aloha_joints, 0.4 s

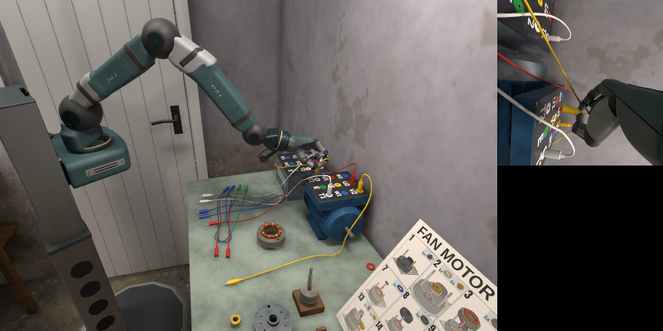R joints 45 49 96 -36 -57, 564 -527 213, 11 -82 -56, 97 -2 23, 0, tips 16 39 105, 19 52 108, 6 45 62. Torso joints 754. Base. Camera -112 -967 657, 56 67 -49, 75 -66 -3
[0.781, 0.851, 1.669, -0.635, -0.990, 0.00, 0.016, 0.039, 0.105, 0.019, 0.052, 0.108, 0.006, 0.045, 0.062, 0.754, 0.000, 0.000, 0.000]

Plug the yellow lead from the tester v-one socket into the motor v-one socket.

[0.807, 0.970, 1.457, -0.591, -1.234, 0.00, 0.020, 0.054, 0.096, 0.022, 0.037, 0.097, 0.006, 0.045, 0.062, 0.754, 0.000, 0.000, 0.000]
